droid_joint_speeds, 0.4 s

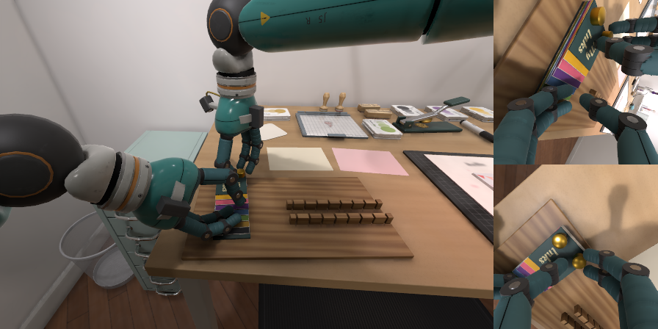R joints 84 20 -70 66 -108 83 -83, 520 7 46, 0 -1 -100, 81 -58 1, 18, tips 0 -18 146, 12 17 147, -12 17 146. L joints 26 32 -34 115 -137 55 -5, 425 16 43, 39 -66 -64, 42 -50 76, 8, tips 0 13 145, 12 -12 146, -12 -12 147. Torso joints 461. Base. Head -1 35. Camera 195 -2 285, 82 -1 -57, -2 -100 0

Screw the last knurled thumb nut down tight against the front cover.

[0.04, 0.03, -0.11, 0.00, 0.10, -0.08, -1.59, 0.93, 0.000, 0.013, 0.000, 0.000, 0.005, 0.001, 0.000, 0.002, 0.001, 0.00, 0.00, 0.00, 0.00, 0.00, 0.00, 0.00, 0.92, 0.000, 0.000, 0.000, 0.000, -0.002, 0.001, 0.000, 0.000, 0.000, 0.001, 0.000, 0.000, 0.000, 0.00, 0.00]
